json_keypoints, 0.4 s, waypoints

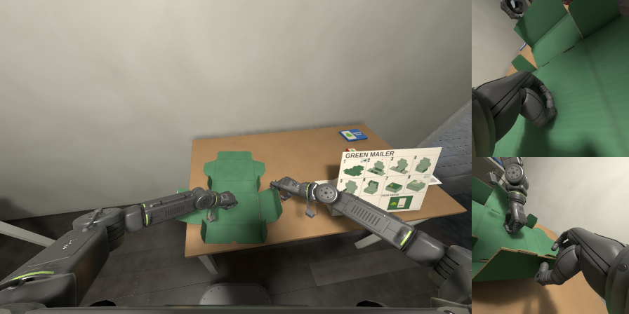R 478 -173 116, 23 33 -91, 52 75 41, 19, tips 19 18 89, 14 63 92, 5 37 63, -8 33 56, -18 33 50. L 466 23 -2, 6 -12 -99, -42 90 -14, 0, tips 14 -34 88, 16 -42 90, 5 -38 53, -9 -36 47, -18 -35 43. Base. Head 0 47. Camera 129 -1 710, 68 0 -73, 0 -100 0
{"right": {"points": [449.6, -212.4, 226.1, 467.5, -187.4, 108.5, 487.8, -157.9, 124.4], "thumb": [19.2, 18.0, 89.0], "index": [13.9, 62.9, 91.7], "middle": [5.1, 36.6, 62.6], "ring": [-8.1, 33.3, 55.8], "little": [-18.2, 33.3, 49.6]}, "left": {"points": [458.8, 37.7, 117.1, 462.1, 31.7, -3.1, 470.5, 13.7, -0.3], "thumb": [14.5, -34.3, 87.8], "index": [16.4, -42.1, 89.6], "middle": [5.4, -37.7, 52.6], "ring": [-8.9, -35.7, 46.8], "little": [-18.5, -35.4, 42.7]}, "base": [0.0, 0.0, 0.000], "head": [0.001, 0.820]}

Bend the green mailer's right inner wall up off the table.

{"right": {"points": [450.6, -200.2, 231.5, 468.0, -174.8, 113.8, 488.9, -144.5, 130.4], "thumb": [16.0, 16.5, 90.6], "index": [14.7, 62.9, 91.9], "middle": [5.2, 37.0, 62.3], "ring": [-8.2, 34.1, 55.3], "little": [-18.1, 33.3, 49.5]}, "left": {"points": [457.2, 38.8, 107.6, 460.3, 32.8, -12.7, 468.8, 14.4, -9.8], "thumb": [17.6, -51.5, 76.9], "index": [20.2, -26.4, 77.2], "middle": [5.4, -37.8, 52.6], "ring": [-9.1, -35.9, 46.4], "little": [-18.1, -35.4, 42.8]}, "base": [0.0, -0.1, 0.000]}
